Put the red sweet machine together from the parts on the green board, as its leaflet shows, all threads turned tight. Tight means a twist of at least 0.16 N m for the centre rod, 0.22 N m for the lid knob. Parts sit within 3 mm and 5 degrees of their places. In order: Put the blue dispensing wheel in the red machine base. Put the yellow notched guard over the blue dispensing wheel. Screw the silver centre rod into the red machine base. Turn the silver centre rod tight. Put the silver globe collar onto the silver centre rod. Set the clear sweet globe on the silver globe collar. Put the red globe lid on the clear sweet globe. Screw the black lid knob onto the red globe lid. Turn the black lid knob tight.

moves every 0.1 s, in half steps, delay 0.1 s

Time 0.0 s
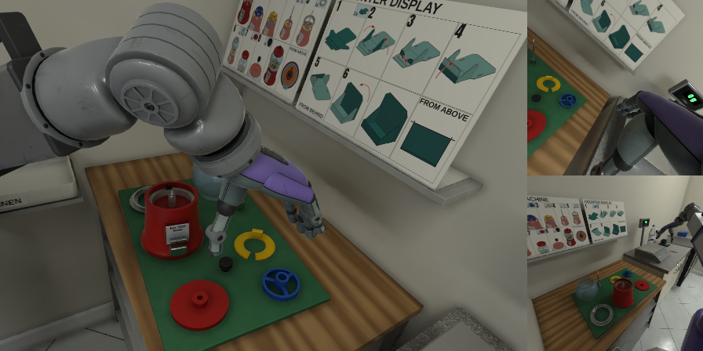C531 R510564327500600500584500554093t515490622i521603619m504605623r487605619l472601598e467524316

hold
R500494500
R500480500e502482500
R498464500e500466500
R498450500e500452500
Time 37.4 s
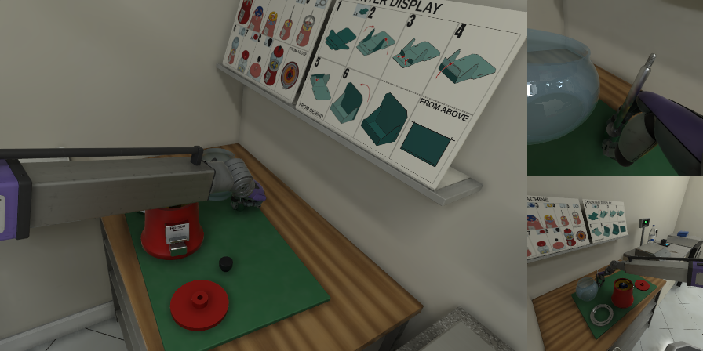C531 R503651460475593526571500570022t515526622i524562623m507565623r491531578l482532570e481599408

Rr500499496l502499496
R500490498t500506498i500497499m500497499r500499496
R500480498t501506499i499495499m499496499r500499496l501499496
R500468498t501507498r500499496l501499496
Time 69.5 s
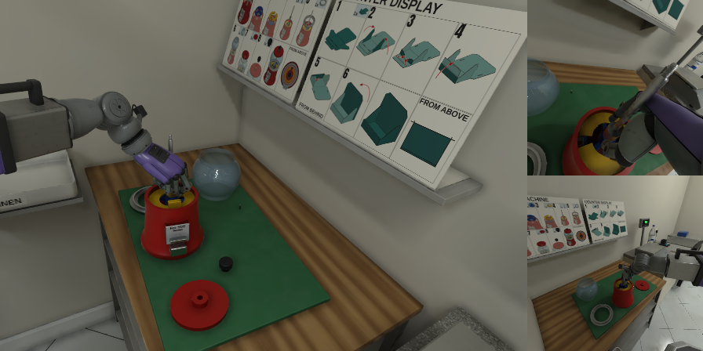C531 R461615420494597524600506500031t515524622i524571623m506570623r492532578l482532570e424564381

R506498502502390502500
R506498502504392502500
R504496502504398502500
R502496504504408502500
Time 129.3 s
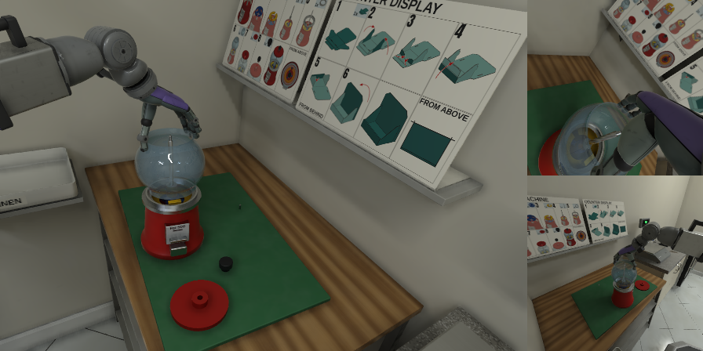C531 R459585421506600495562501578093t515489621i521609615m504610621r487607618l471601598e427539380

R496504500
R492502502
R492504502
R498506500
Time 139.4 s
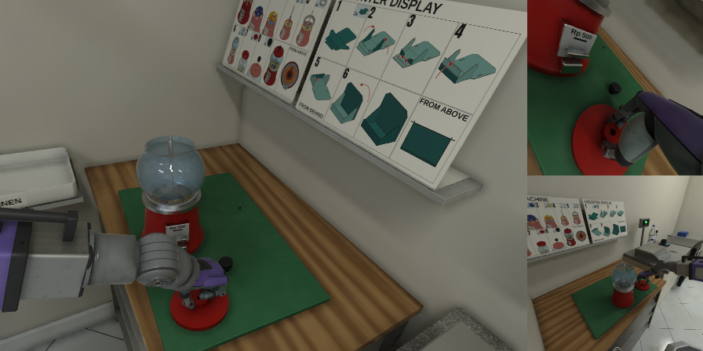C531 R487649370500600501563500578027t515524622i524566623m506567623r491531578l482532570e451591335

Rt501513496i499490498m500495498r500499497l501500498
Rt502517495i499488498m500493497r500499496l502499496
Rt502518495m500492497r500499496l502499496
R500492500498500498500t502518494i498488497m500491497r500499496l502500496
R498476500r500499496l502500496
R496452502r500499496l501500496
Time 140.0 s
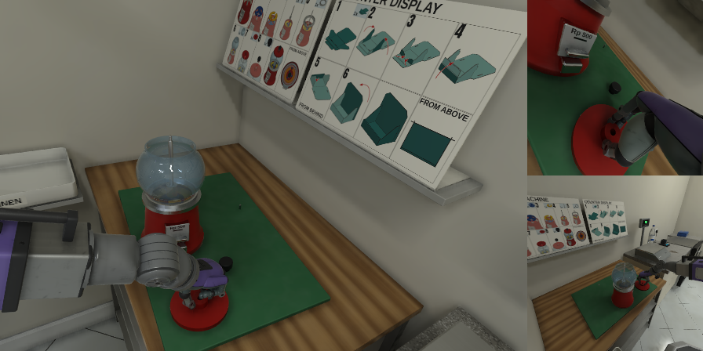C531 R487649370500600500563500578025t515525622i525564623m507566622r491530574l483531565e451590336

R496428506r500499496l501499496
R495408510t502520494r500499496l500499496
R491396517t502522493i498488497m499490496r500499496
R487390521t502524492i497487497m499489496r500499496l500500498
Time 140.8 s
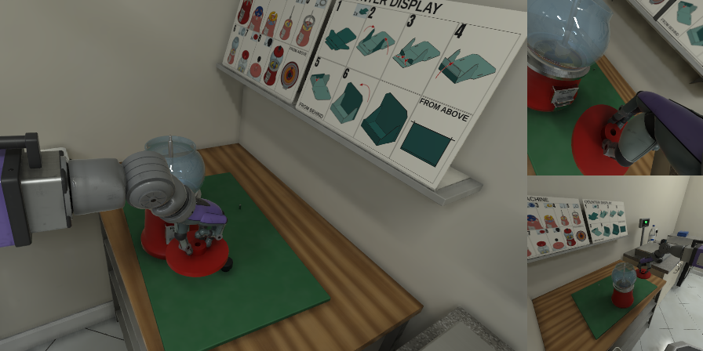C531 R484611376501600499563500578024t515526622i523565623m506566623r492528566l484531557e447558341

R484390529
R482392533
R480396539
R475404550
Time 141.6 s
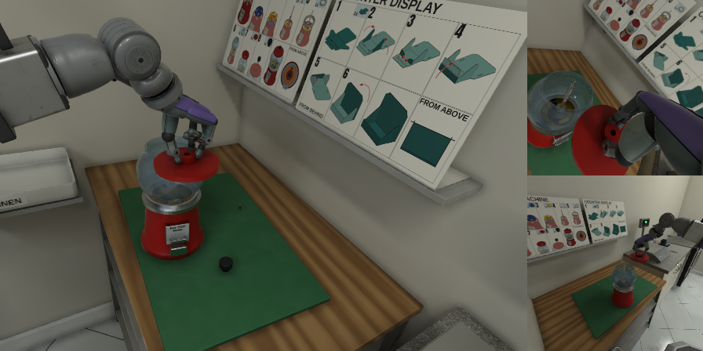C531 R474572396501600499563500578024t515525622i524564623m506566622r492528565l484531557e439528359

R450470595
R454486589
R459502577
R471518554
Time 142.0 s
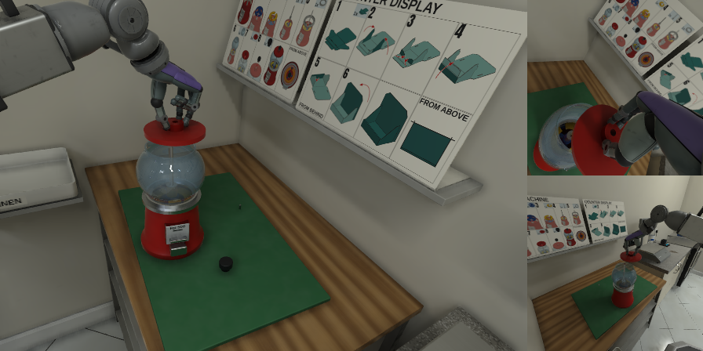C531 R464568415501600499563500578024t515525622i524564623m506566622r492528565l484531557e432525375

R486528527
R495526508
hold
hold
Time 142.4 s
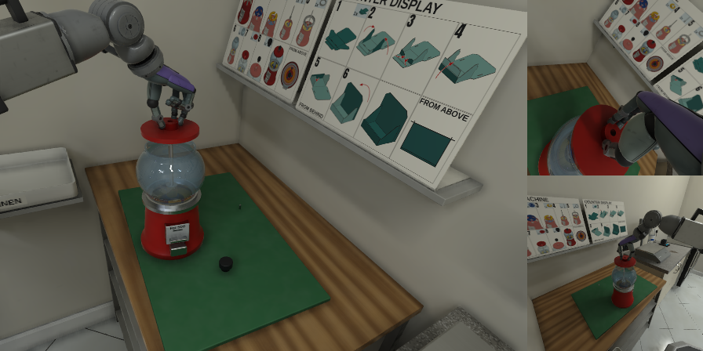C531 R461573421501600499563500578024t515525622i524564623m506566622r492528565l484531557e431529378

hold
hold
hold
R500498496
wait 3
R502510498500500502500
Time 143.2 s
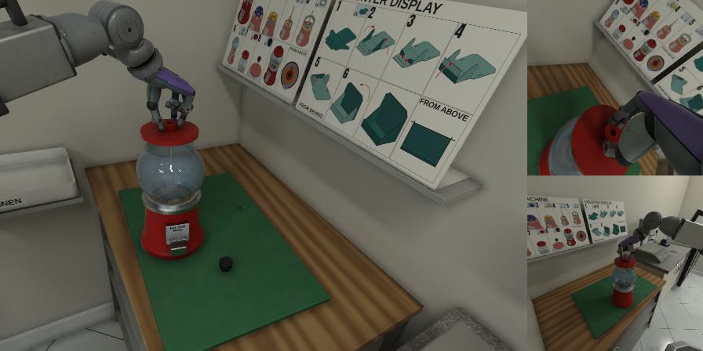C531 R461573420501600499563500578024t515525622i524564623m506566622r492528565l484531557e431529378

R502524498502500504500
R502534498502500504500
R502536496
R500530496
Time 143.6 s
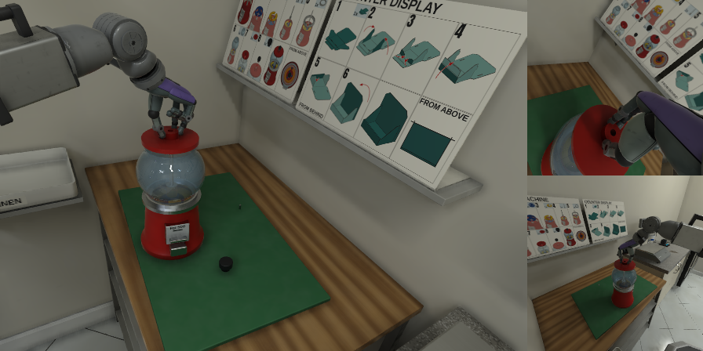C531 R461580420498600500563501578024t515525622i524564623m506566622r492528565l484531557e432534377

R500518498
R500508498
hold
hold
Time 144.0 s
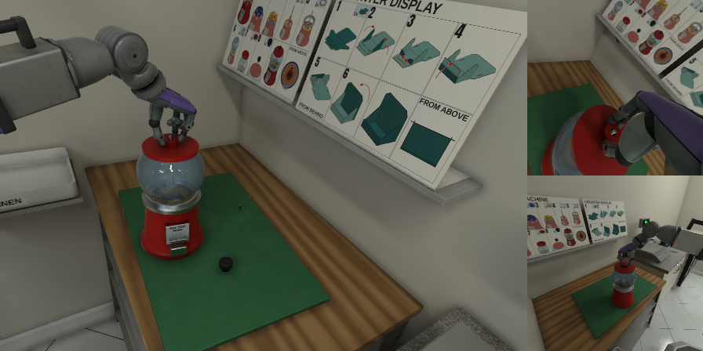C531 R461582420498600500563501578024t515525622i524564623m506566622r492528565l484531557e432537377

Rt503518494i498491498m500492497
Rt501506498i499497499m500497499r500500499
Rt500499500i500501500m500501500r500500499
Rr499500500
Ri500501500m500501500r499500500
R500500498t500500499i500501500m500501500r500500499
Rt500498500i500503500m500503500r500500499
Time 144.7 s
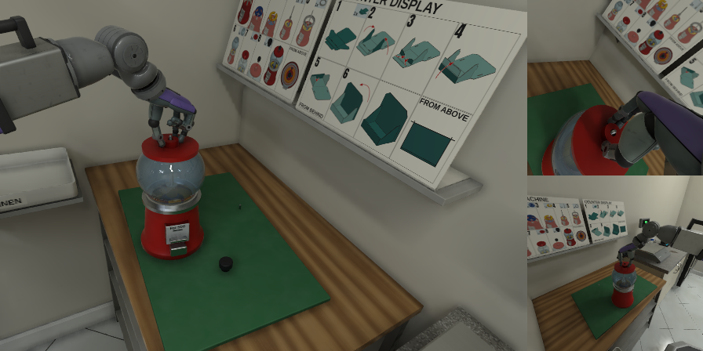C531 R461582420498600500563501578029t515523622i524566623m506567623r491528566l484531557e432537377

Rt500494500i500509500m500507500r500500503l500499503
Rt500492500i500513499m500510500r500501506l499500505
Rt500491500i500513500m500511500l499501510
Rt500495500i500508500l499501507
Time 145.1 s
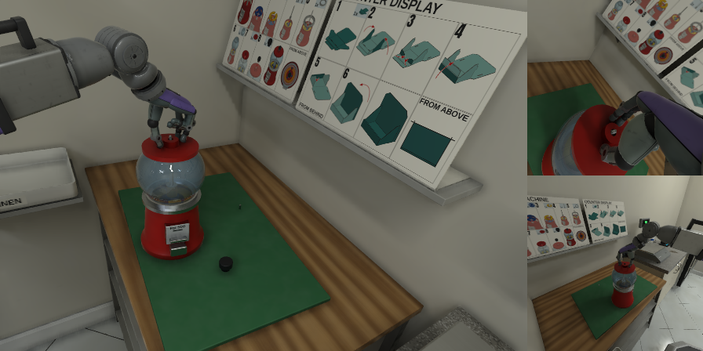C531 R461583420498600500563501578047t515515622i524578623m506577623r492529571l483531562e432537377

Rt500499500i500503500r500501503l500500503
R500496498r500501503l500500505
R500484498r500501503
R500470498r500501503l500502505
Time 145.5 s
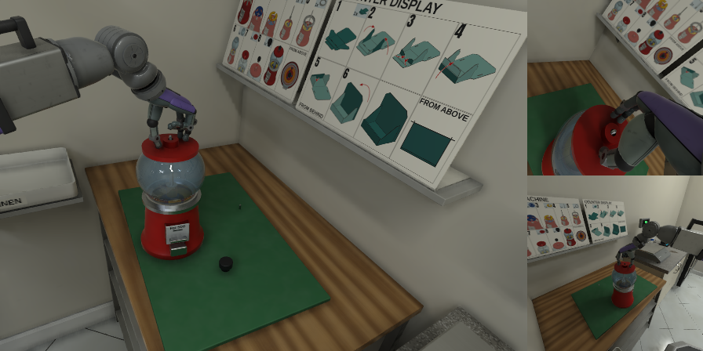C531 R461582420498600500563501578052t515514622i524581623m506581623r492530576l482531568e432536377

R500458498l500501502
R500452498r499501501l500501502
R500466498
hold
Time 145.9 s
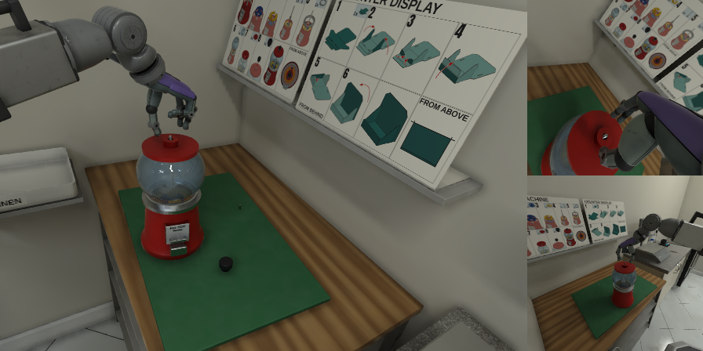C531 R461574420499600500563501578052t515514622i524581623m506581623r491531578l482532570e432529377

hold
hold
hold
R517500487
R540504473
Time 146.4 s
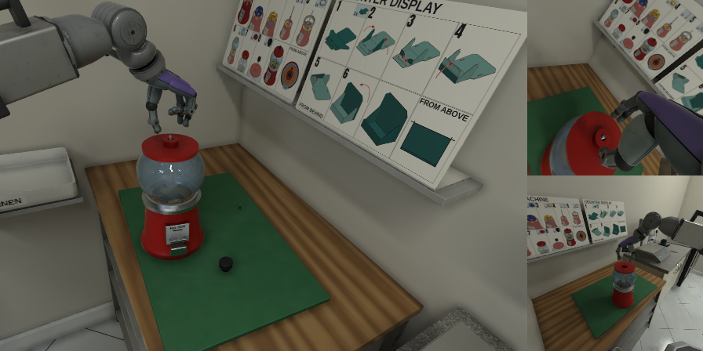C531 R461574420498600500563501578052t515514622i524581623m506581623r491531578l481532570e433529377

R564510460500496500500
R579520451500494498500
R581538449500494498500
R573558451500494498500
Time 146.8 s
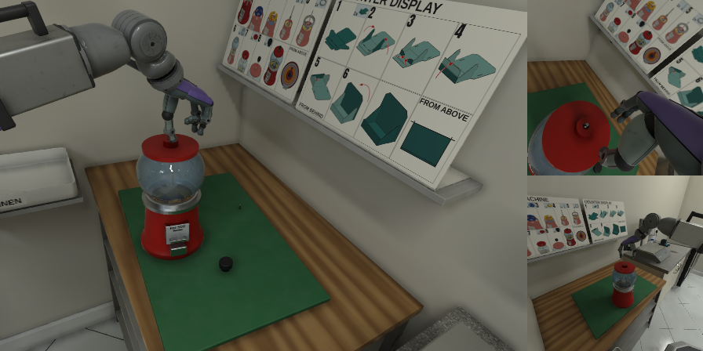C531 R475577412499600500560500580052t515514622i524581623m506581623r491531578l481532570e446533370

R558576460500494500500
R544588469500494500500
R536598474500494498500
R530600474500494498500
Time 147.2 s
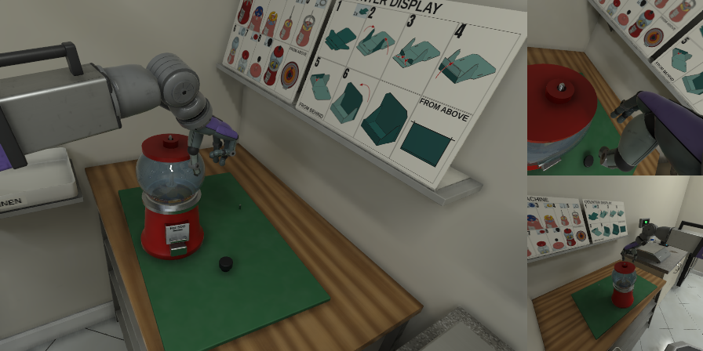C531 R486593405499600500556501583052t515514622i524581623m506581623r491531578l481532570e455548364

R528598474500496498500
R529598476500496498500
R531600478
R529602482
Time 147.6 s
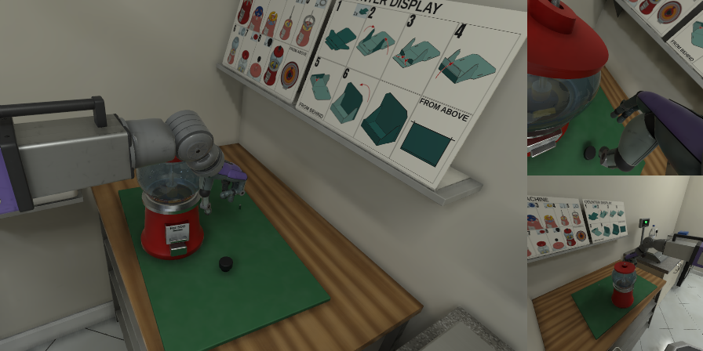C531 R493614400500600500554500584052t515514622i524581623m506581623r491531578l481532570e461565360

R525600486
R521596489
R514578493500502500500
R506556498
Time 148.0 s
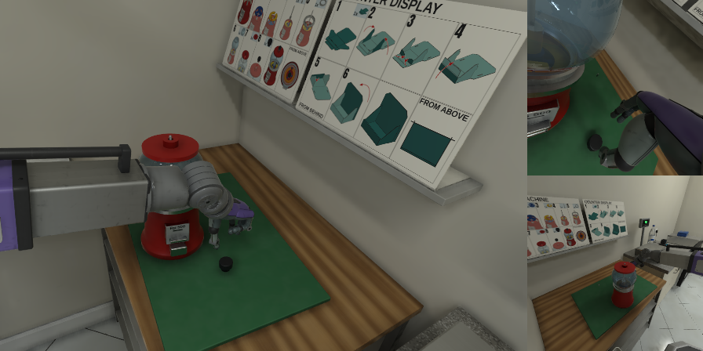C531 R498635398500600500554500584052t515514622i524581623m506581623r491531578l481532570e466581359

R502528498
R500510498
hold
hold
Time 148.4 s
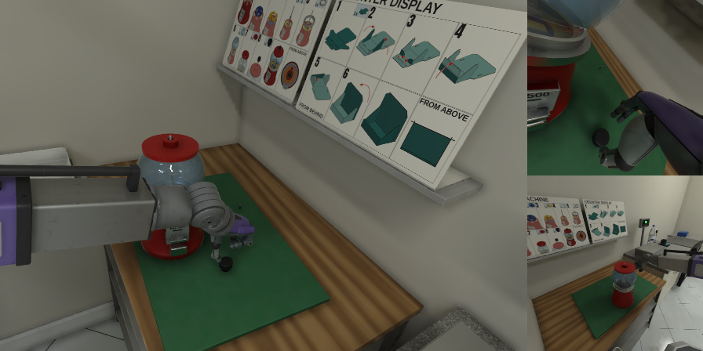C531 R498640398500600500554500584052t515514622i524581623m506581623r491531578l481532570e466585359

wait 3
R498496500
hold
R500498500
hold
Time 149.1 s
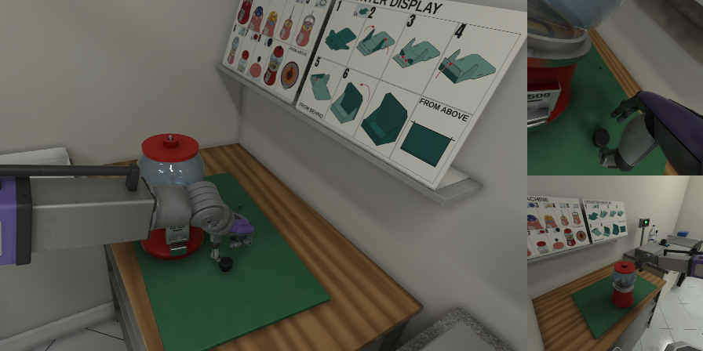C531 R498640398500600500554500584052t515514622i524581623m506581623r491531578l481532570e466585359

hold
hold
R498522498
R500544500500500498500
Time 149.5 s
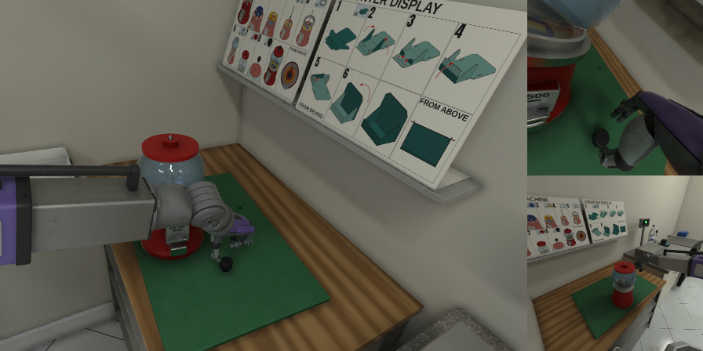C531 R498642398500600500554500584052t515514622i524581623m506581623r491531578l481532570e466586359

R500552500
R500542500
R498526498
hold
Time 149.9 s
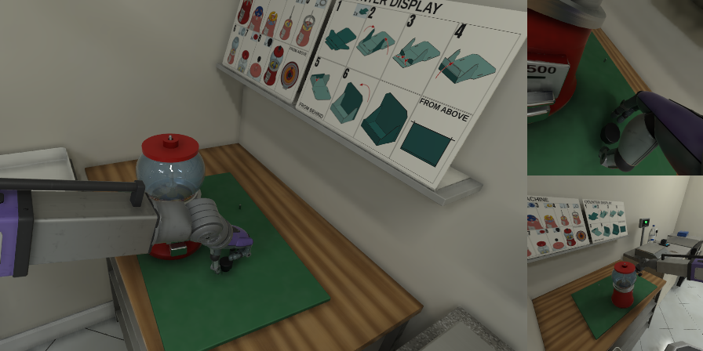C531 R498651398500600500554500584052t515514622i524581623m506581623r491531578l481532570e466594360

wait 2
Rt500503500i500496500m500497500
Rt500504500i500495500m500495500
Rt500504500i500495500
Ri500495500m500495500
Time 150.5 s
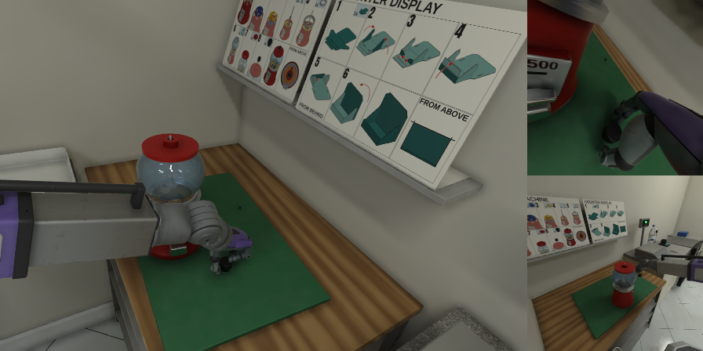C531 R498651398500600500554500584045t515517622i524577623m506578623r491531578l481532570e466594359

Ri500495500m500495500
Rt500501500i500495500
Rt500502500i500495500m500495500
Rt500504500i500495500m500495500
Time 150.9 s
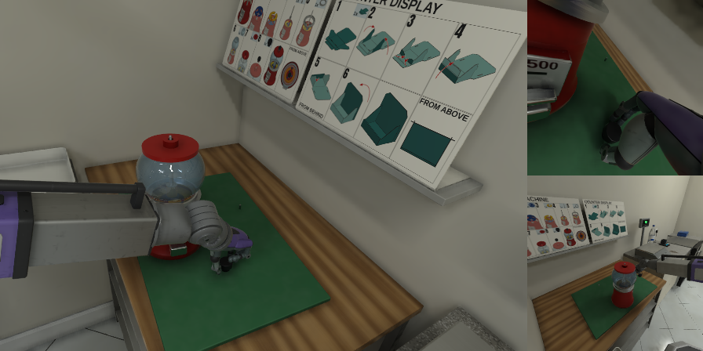C531 R498651398500600500554500584038t515519622i524571623m506572623r491531578l481532570e466594359

Rt500505500i500495500
Rt500505500i500495500m500495500
Rt500505500i500494500m500496500
Rt499500500i500499500m500495500
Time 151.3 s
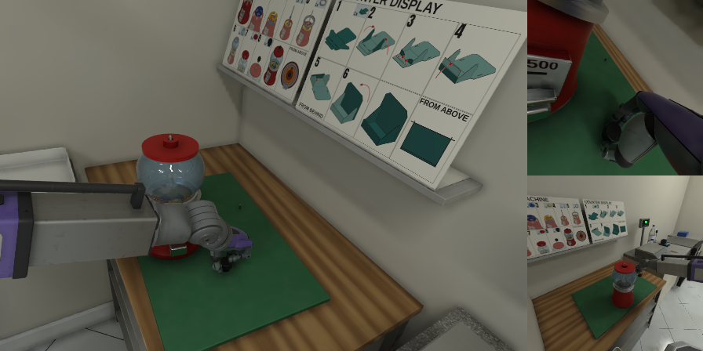C531 R498651398500600500554500584029t515523622i524567623m506567623r491531578l481532570e466594359

Rt500506498i499496499m500499499l501500500
Rt501513497i499493499m500496498r500499496l501500497
Rt502520494i498490498m500493497l502499496
Rm500492497r501499496
